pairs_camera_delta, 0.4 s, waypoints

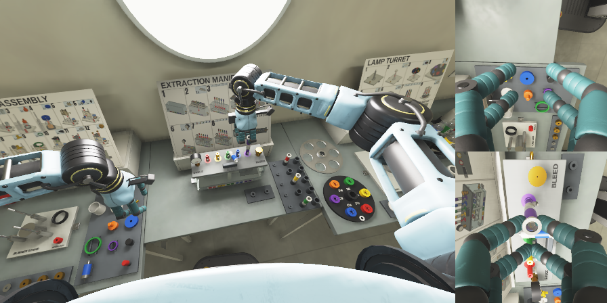R 59 -44 621, 4 62 79, 19 77 -61, 7, tips 19 -11 130, 19 12 130, -19 5 128, -19 -4 128. L -266 146 506, 0 57 82, 21 80 -55, 32, tips 19 24 131, 19 -24 131, -19 -24 131, -19 23 131. Base. Head -5 55. Camera 719, 0 -57 -82

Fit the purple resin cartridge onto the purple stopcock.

R: position x=+0 y=+6 z=+9 rotation rx=-0.3 ry=-0.2 rz=+0.1 grip=-7 thumb thumb_x=+0 thumb_y=+24 thumb_z=-13 index index_x=+0 index_y=-35 index_z=-23 middle middle_x=+0 middle_y=-27 middle_z=-19 ring ring_x=+0 ring_y=+27 ring_z=-19 | L: position x=+0 y=-1 z=+1 rotation rx=-0.1 ry=+0.0 rz=+0.0 grip=-1 thumb thumb_x=+0 thumb_y=+0 thumb_z=+0 index index_x=+0 index_y=+0 index_z=+0 middle middle_x=+0 middle_y=+0 middle_z=+0 ring ring_x=+0 ring_y=+0 ring_z=+0 | base forward=+0 left=+0 turn_left=+0.0 | head pan=-0.2 tilt=-0.1
